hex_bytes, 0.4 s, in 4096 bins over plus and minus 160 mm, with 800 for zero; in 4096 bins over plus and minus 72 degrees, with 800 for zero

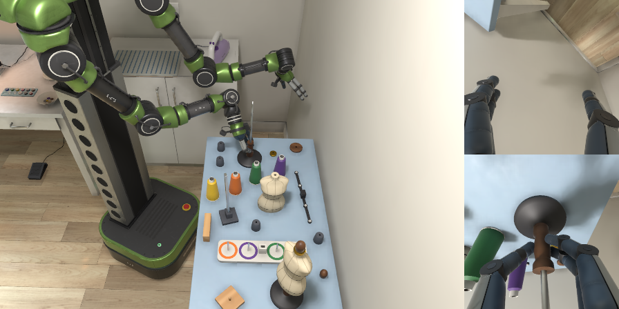R 76 1123 1076, 41 91 -1, 6 -1 100, 15, tips 0 -18 144, 12 14 145, -12 15 146. L 294 1060 1387, 47 88 3, -51 24 83, 126, tips 0 75 145, 12 -74 147, -12 -74 147. Base. Camera 1977, 0 74 68, 100 0 0

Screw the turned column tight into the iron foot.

7F88067FF88C804920FDE80074185280085E82780088383C7FC800809800800800000800800800800800800800800800800800800
